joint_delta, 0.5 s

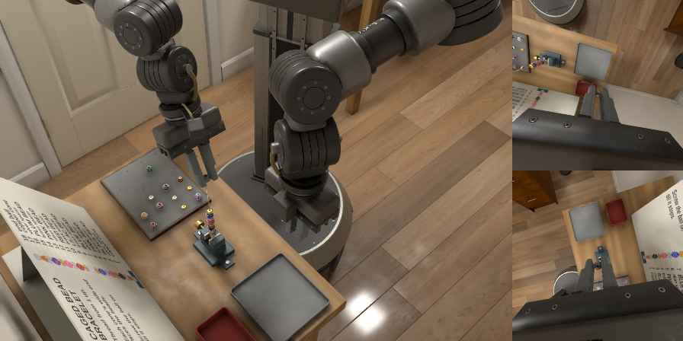R joints 96 2 -97 87 -61 -3 -67, 555 87 250, 19 36 -91, 88 -47 0, 15. L joints 112 26 -122 79 -71 24 118, 609 281 277, 0 -1 -100, 40 92 -1, 11. Torso joints 831. Base. Camera 1091 430 1045, -57 -26 -78, -41 91 0

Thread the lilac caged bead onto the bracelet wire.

R430493460471551452457495 L500500500501500500500490 B500500500
